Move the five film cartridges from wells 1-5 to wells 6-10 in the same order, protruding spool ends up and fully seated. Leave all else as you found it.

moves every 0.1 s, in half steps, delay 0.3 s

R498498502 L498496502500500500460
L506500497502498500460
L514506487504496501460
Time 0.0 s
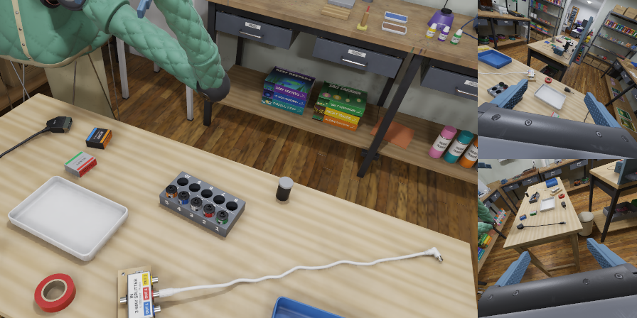C543 R275604400583547471465504406110e148577514 L443569423489531406401491508110e494662513

L528516473506492501460
L539524457511486502475
L554532444515482504500
L561536439517482503500
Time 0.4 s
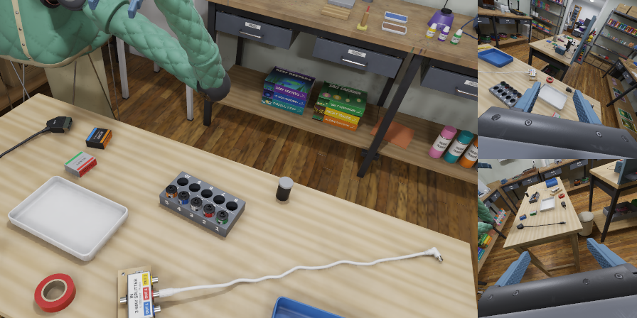C543 R275604400583547471465504406110e148577514 L445570421491533406401490506053e494662514

L562540437517480503500
L564542437517478503500
L564542437519480503500
L564544437519480503500
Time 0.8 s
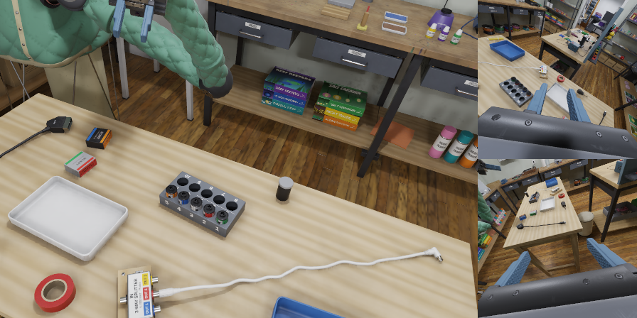C543 R275604400583547471465504406110e148577514 L457578409501543410401488493039e495659515

L562544437517478503500
L563546439517478503500
L563546439519480503500
L561548441517480503500
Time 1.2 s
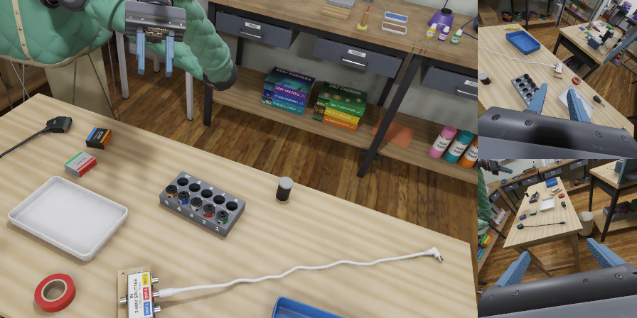C543 R275604400583547471465504406110e148577514 L472589393514556418404487475039e499650517

L556546444515480504500
L550546449515482504500
L547542456514484502500e511418494
L543540464512486502500e501448482
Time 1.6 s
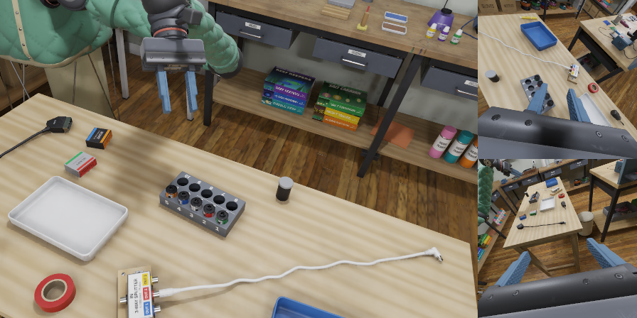C543 R275604400583547471465504406110e148577514 L485600380523567429409489460039e503637517

L538534471511486502500e486500462
L532538472511488502500
L533548466512486502500
L540562459515482504500
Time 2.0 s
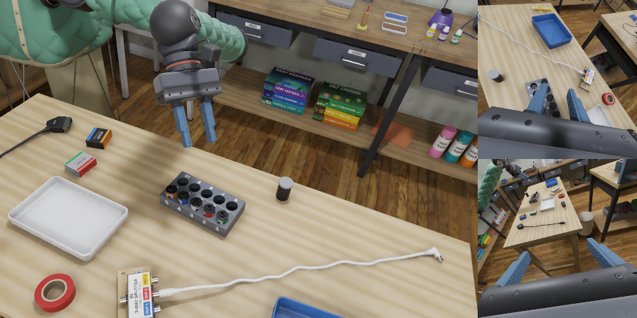C543 R275604400583547471465504406110e148577514 L493608372529573438414491450039e504625516

L538568461515482504500
L533570468514482502500
L523560482512484500500
R499494504 L513550492510488500500
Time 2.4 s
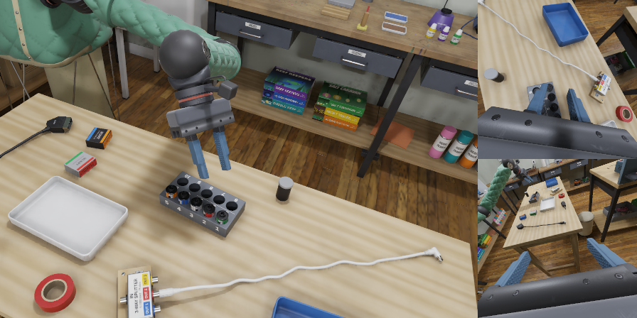C543 R275604400583547471465504406110e148577514 L502620364533580449420494440039e499632505

L506538499506492501500
L502522502504494501500
L501510504
hold
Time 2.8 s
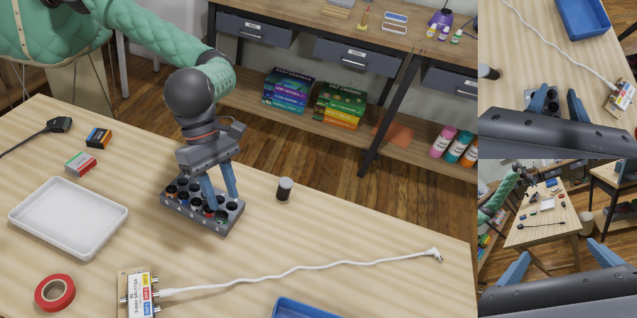C543 R275604400583547471465504406110e148577514 L506633359536584460426499432039e494638497

hold
L498496502
hold
R498498502
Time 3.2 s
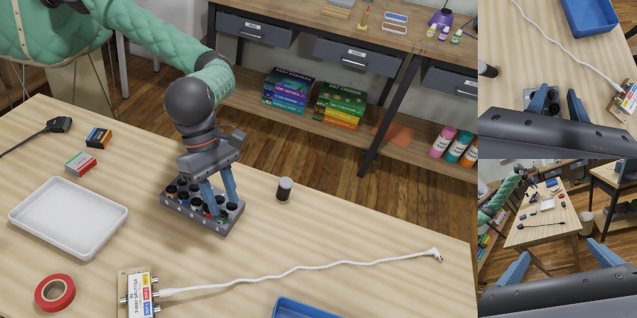C543 R275604400583547471465504406110e148577514 L506636359537585461428500431039e493639497

hold
hold
L499494504
L497492507
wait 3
L499502504
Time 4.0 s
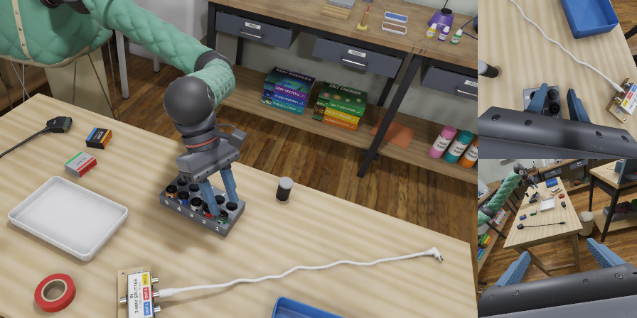C543 R275604400583547471465504406110e148577514 L506636360537585461428500431039e494639497

L501512508
L502522510
L501526508
L499528506500500500500
L499524504
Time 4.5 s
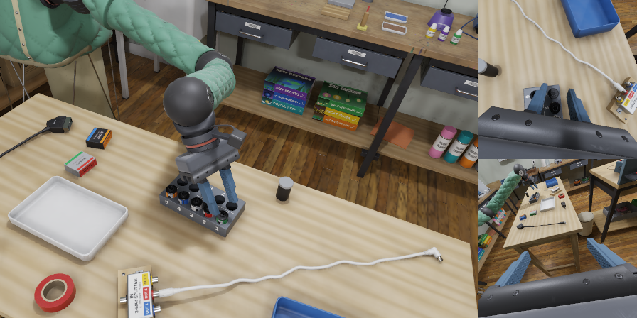C543 R275604400583547471465504406110e148577514 L507638360537585462428500431039e495639499

L499516504
L498508502
L498502502
hold
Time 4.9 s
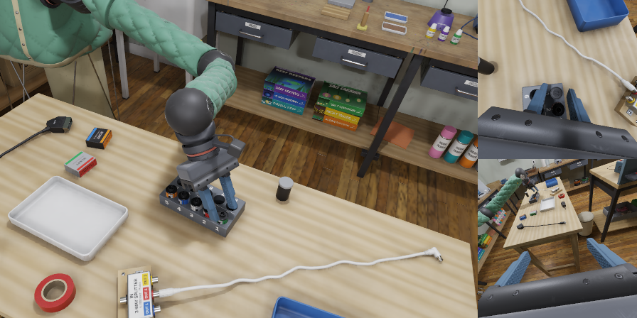C543 R275604400583547471465504406110e148577514 L507644361537585462428500431039e496640501

L501496504500500500477
hold
hold
L498496502
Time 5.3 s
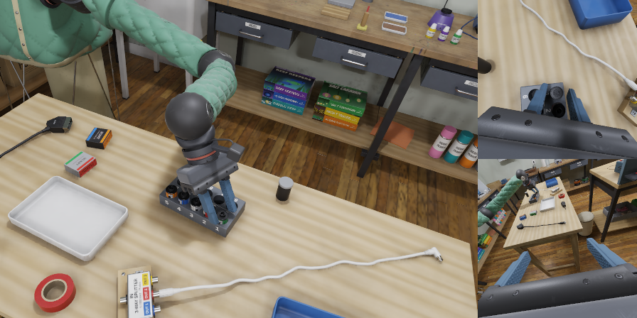C543 R275604400583547471465504406110e148577514 L507645361537585462428500431039e496640501

hold
L498490502
L498484502500500500490
L499474504
L499466504e486510476
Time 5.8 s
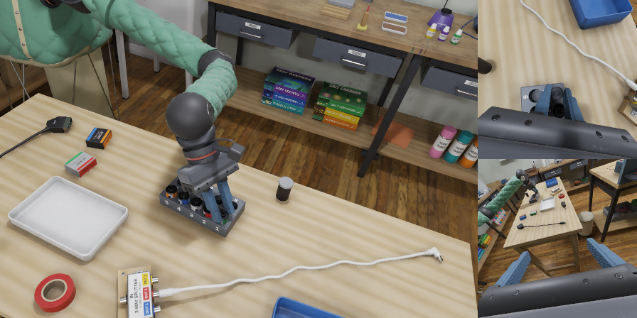C543 R275604400583547471465504406110e148577514 L507645361537585462428500431024e496640501

L499460504
L498462502
L503468508
L507478515
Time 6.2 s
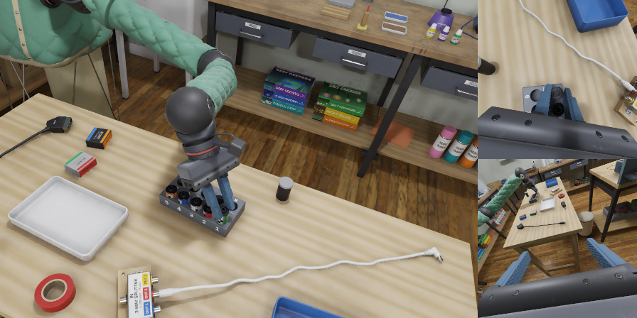C543 R275604400583547471465504406110e148577514 L507640361536585462428500431024e495640499

L513486526
L516494534
L516504538
L516506536
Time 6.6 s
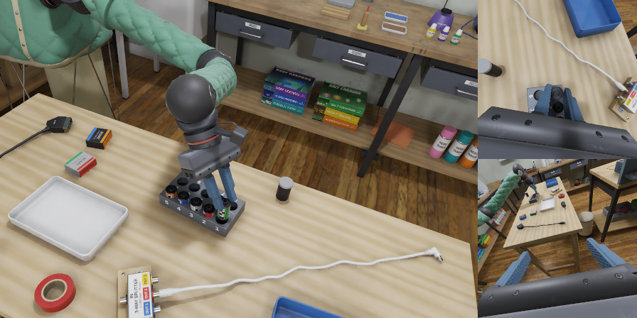C543 R275604400583547471465504406110e148577514 L508635363537585462428500431024e496637501

L512506524
R498498502 L505504515
hold
hold
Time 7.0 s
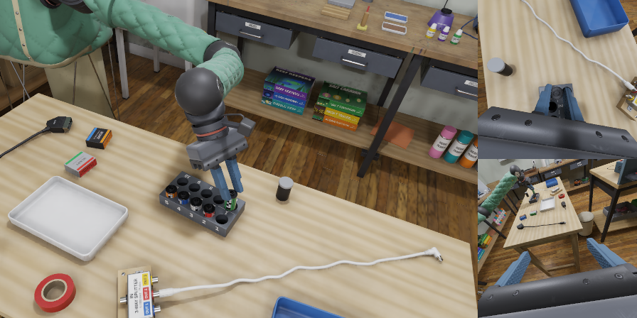C543 R275604400583547471465504406110e148577514 L511637369537585462428500431024e501633509

hold
hold
hold
L501496504
hold
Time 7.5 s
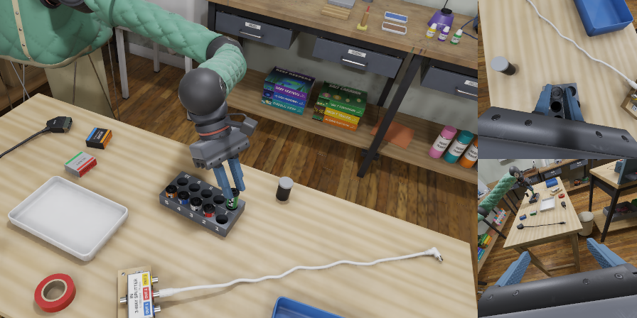C543 R275604400583547471465504406110e148577514 L512637370537585462428500431024e501632510

hold
L499496504
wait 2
L499500504
L499504504
L499504504
L501502504
L501502504
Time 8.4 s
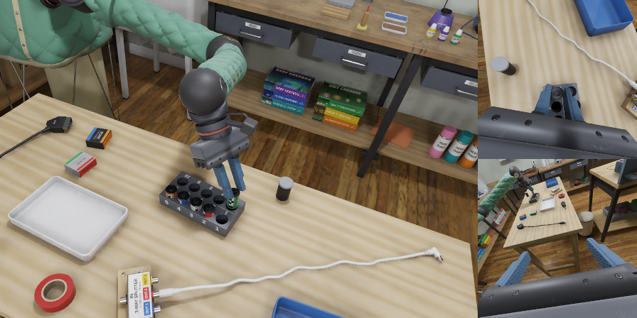C543 R275604400583547471465504406110e148577514 L512638370537585462428500431024e501632511

L499502504
L499504504
L499504504
L501506504
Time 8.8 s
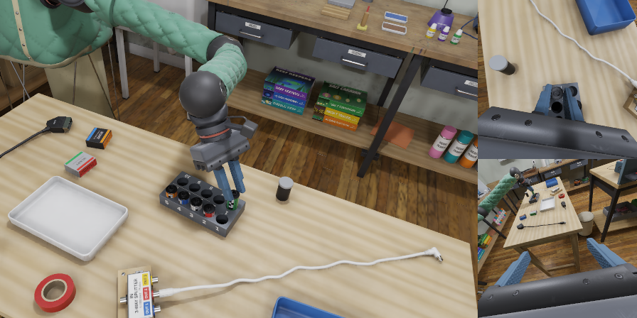C543 R275604400583547471465504406110e148577514 L512639370536585462428500431024e502632511

L501508504
L499508504
L499508504
L499506504
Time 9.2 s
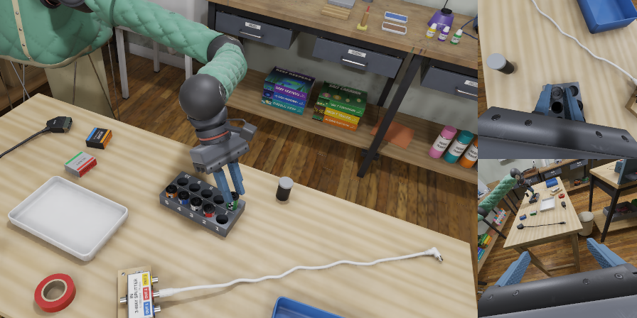C543 R275604400583547471465504406110e148577514 L512641370537585462428500431024e502632512

L501506504
L501506504
L499508504
hold
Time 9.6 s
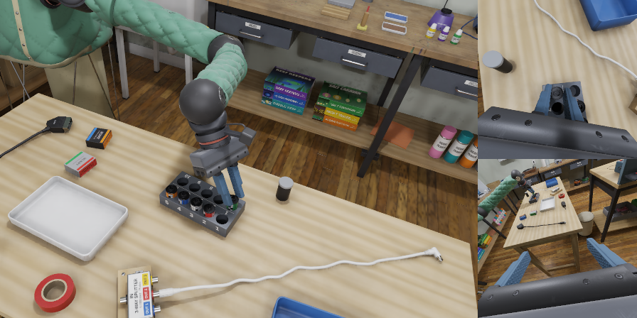C543 R275604400583547471465504406110e148577514 L512644370537585462428500431024e502632513

hold
L498496502
hold
hold
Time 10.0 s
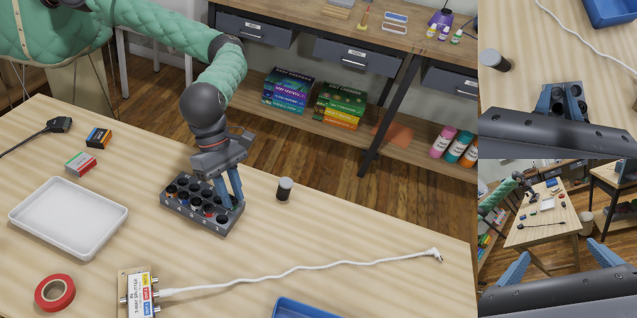C543 R275604400583547471465504406110e148577514 L512645370537585462428500431024e502632513

hold
hold
L501496504
L501496504500500500516
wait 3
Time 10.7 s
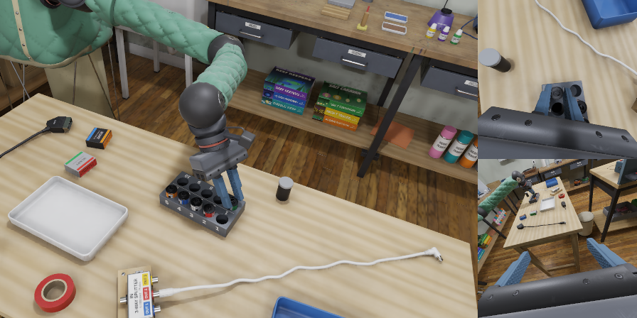C543 R275604400583547471465504406110e148577514 L512645370537585462428500431024e502632513

hold
hold
hold
hold
L499492504
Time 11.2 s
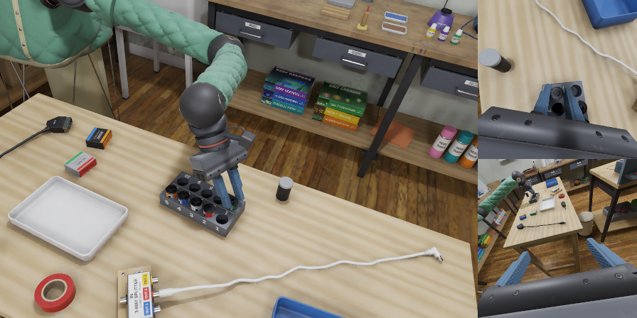C543 R275604400583547471465504406110e148577514 L512645370536585462428500431040e502632513

L499486504
L501480504
L501476504
L494476503
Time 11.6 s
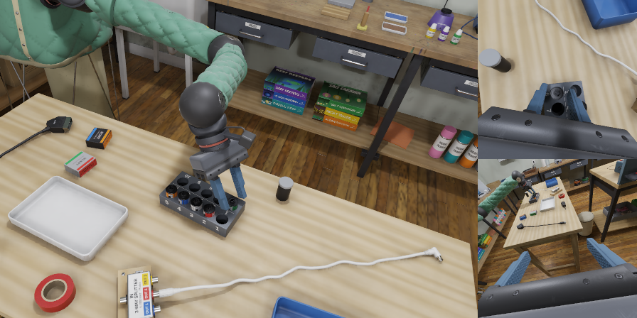C543 R275604400583547471465504406110e148577514 L512645370536585462428500431040e502632513

L488478498
L474484492
L461490484
L452498482502500502500
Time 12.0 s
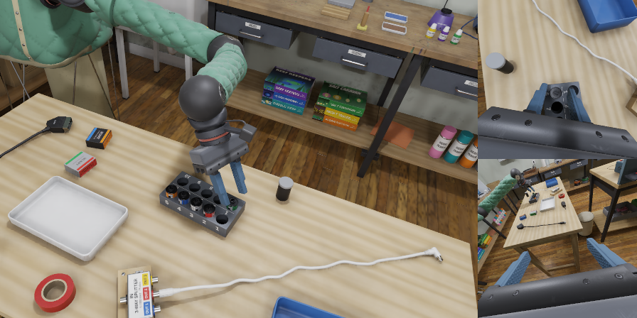C543 R275604400583547471465504406110e148577514 L511640370537585462428500431040e501632511

L454502481
L465504486
L483502495
hold
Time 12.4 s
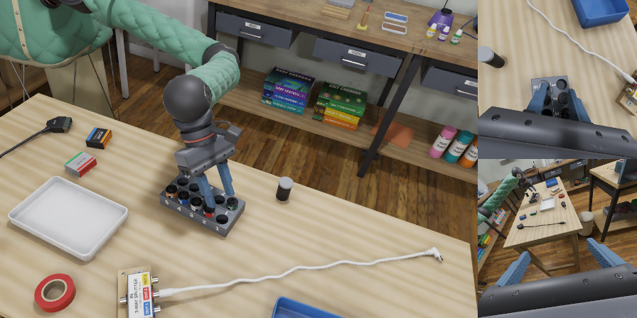C543 R275604400583547471465505406110e148577514 L502640366536586463428500431040e497638504

hold
hold
R498498502
L498496502
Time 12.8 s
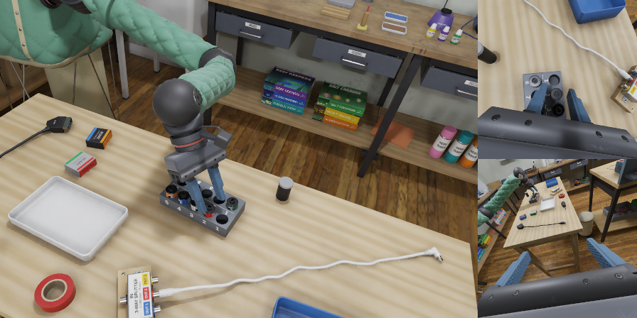C543 R275604400583547471465504406110e148577514 L500641365536586463428500431040e496639502

hold
L499496504
L498502502
L498508502500498500500
L498514502
L499514504
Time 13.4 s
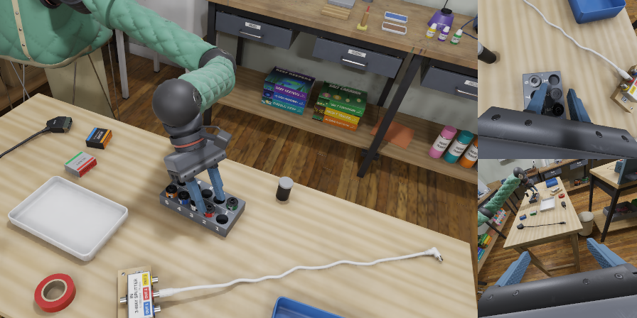C543 R275604400583547471465504406110e148577514 L500641365536586463428500431040e496639502

L499510504
L498504502
L498500502
hold
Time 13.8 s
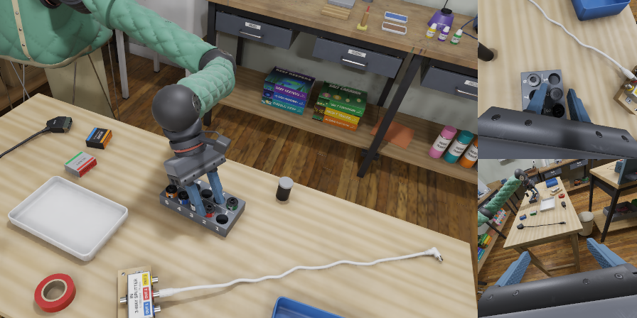C543 R275604400583547471465504406110e148577514 L500644365536586463428500430040e496639503

L499496504498500500476
hold
hold
L498496502
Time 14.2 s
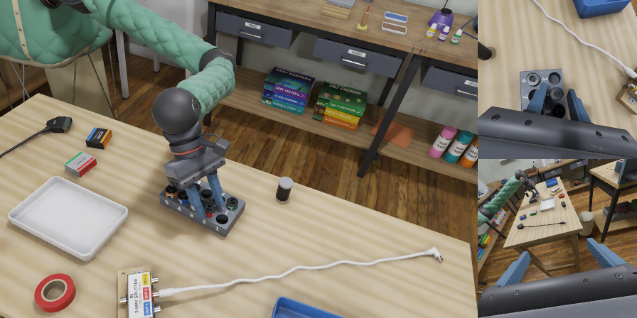C543 R275604400583547471465504406110e148577514 L500646364536586463428500430040e497640503

hold
hold
hold
L500490502
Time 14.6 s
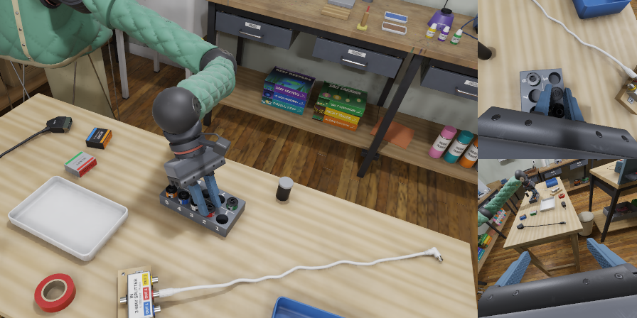C543 R275604400583547471465504406110e148577514 L500646365536586463428500430024e497640504

L501484504
L499474504
L498464502
L498460502
L499462504
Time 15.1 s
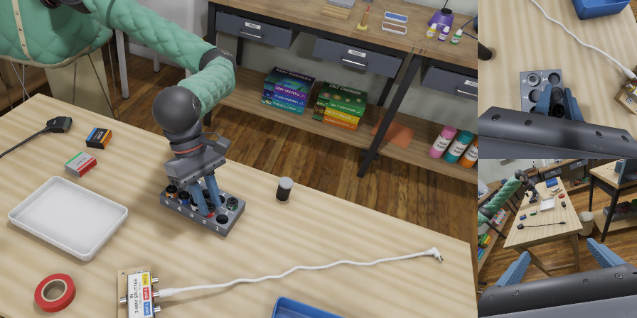C543 R275604400583547471465504406110e148577514 L500645365536586463428500430024e497639503

L501470508
L507478515
L513488526
L516494534
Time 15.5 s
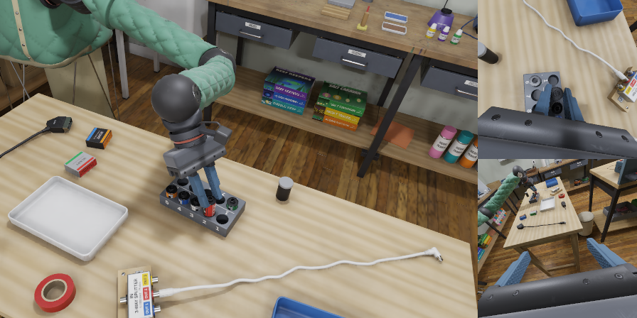C543 R275604400583547471465504406110e148577514 L500637365536586463428500430024e496638501

L516504538
L518506536e515488530
L513506526e507498515
L505504515
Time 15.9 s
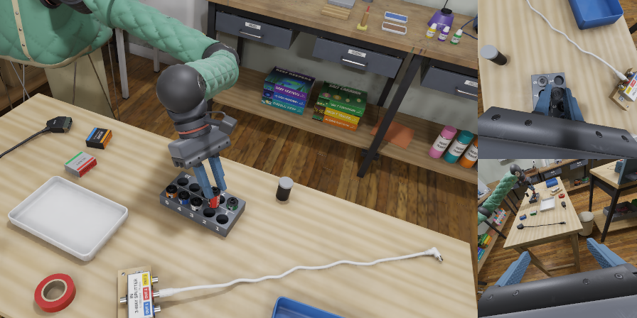C543 R275604400583547471465504406110e148577514 L503636370536585463428500430024e500633509

hold
R498498502
hold
hold
